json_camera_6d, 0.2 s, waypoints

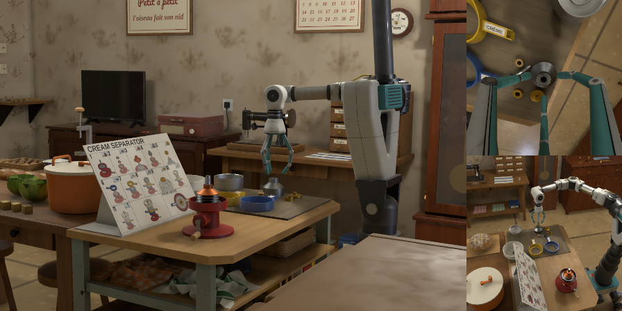R 156 59 2528, -1 99 14, 68 -10 73, 63, tips 0 -38 200, 33 19 199, -32 19 200. Base. Camera 526, 1 -99 -14
{"arm": {"position": [0.156, 0.059, 2.528], "rotation": [-0.734, -0.104, 0.671, 0.679, -0.098, 0.728], "gripper": 0.063, "thumb": [0.000, -0.038, 0.200], "index": [0.033, 0.019, 0.199], "middle": [-0.032, 0.019, 0.200]}, "base": [0.000, 0.000, 0.000]}

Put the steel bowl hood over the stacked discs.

{"arm": {"position": [0.156, 0.080, 2.530], "rotation": [-0.735, -0.101, 0.671, 0.679, -0.102, 0.727], "gripper": 0.050, "thumb": [0.000, -0.033, 0.199], "index": [0.028, 0.016, 0.199], "middle": [-0.028, 0.016, 0.198]}, "base": [0.000, 0.000, 0.000]}
